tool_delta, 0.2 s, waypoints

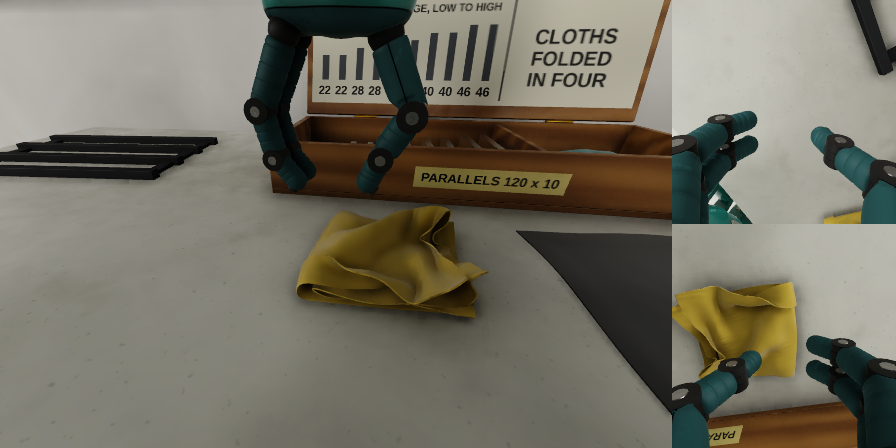R -2 72 207, -3 100 0, -97 -3 24, 36, tips 0 -27 145, 12 26 147, -12 26 146. L -340 -1 255, -1 100 -1, 61 2 79, 44, tips 0 31 146, 12 -30 147, -12 -29 147. Base. Head 8 30. Camera 155, 0 50 87, 100 0 0

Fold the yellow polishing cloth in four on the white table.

R499500508501500500499t500500500i500501500m500500500 L500500500500500500499t500501500i500500500m500500500 B500500500
